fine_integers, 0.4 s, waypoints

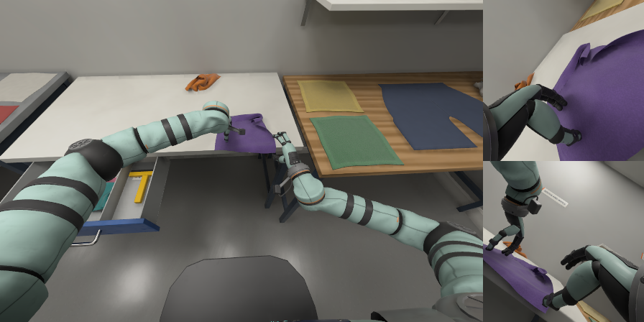R 524 -149 869, 78 28 -57, 59 0 81, 62, tips 13 2 104, 18 76 106, 3 77 105. L 629 23 833, 5 -1 -100, -99 12 -5, 49, tips 12 -9 104, 18 -70 106, 4 -70 105. Base. Head -3 45. Camera 163 -5 1310, 57 -4 -82, -5 -100 1
52439,-14935,86917,15949,18402,11157,6165,1260,209,10447,1797,7606,10566,312,7662,10535,62875,2284,83346,-20656,23241,-561,4902,1204,-862,10433,1811,-7017,10559,352,-7032,10534,0,0,0,-521,7869

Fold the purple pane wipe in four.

52484,-14949,86894,15951,18403,11154,6162,1265,243,10445,1793,7628,10564,316,7684,10536,62106,2588,82876,-20986,22850,-632,5309,1503,-468,10442,1807,-7039,10559,357,-7053,10537,-15,0,0,-517,7869
